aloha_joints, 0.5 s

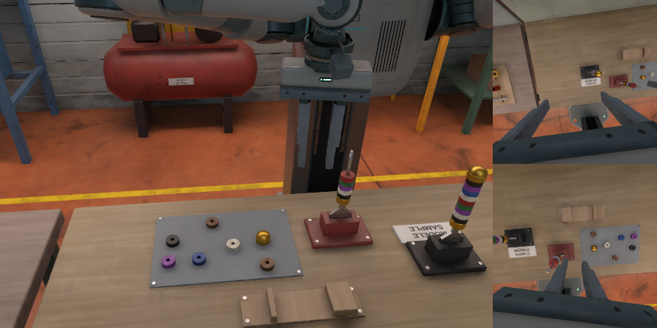R joints 117 48 -101 121 -70 89 -95, 495 -229 945, 0 0 -100, -25 -97 0, 34. L joints 122 28 -89 97 -59 102 -108, 534 111 1103, 0 0 -100, 0 -100 0, 128. Torso joints 550. Camera 1049 -417 1333, -81 10 -57, 13 99 0
[2.135, 0.492, -1.552, 1.686, -1.037, 1.784, -1.884, 1.00, 2.041, 0.839, -1.762, 2.105, -1.225, 1.551, -1.656, 0.27, 0.550]

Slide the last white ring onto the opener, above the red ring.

[2.135, 0.492, -1.553, 1.687, -1.037, 1.784, -1.883, 1.00, 1.926, 1.055, -1.872, 2.124, -1.423, 1.487, -1.852, 0.27, 0.550]
